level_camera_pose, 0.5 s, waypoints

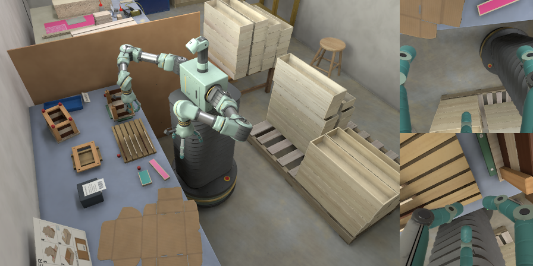R -450 1307 1490, 1 100 4, 50 -4 87, 38, tips 0 -14 147, 29 17 147, -29 17 146. L -71 1125 1019, 0 100 0, -76 0 65, 142, tips 0 82 147, 71 -41 147, -71 -41 147. Base. Camera 1444, 0 72 70, 100 0 0
R387827623501600504550496587038t500500500i500500500m500500500 L482781505500600500424500565142t500500500i500500500m500500500 B500500500

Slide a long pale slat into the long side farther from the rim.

R416842580500600500589500546039m500500499
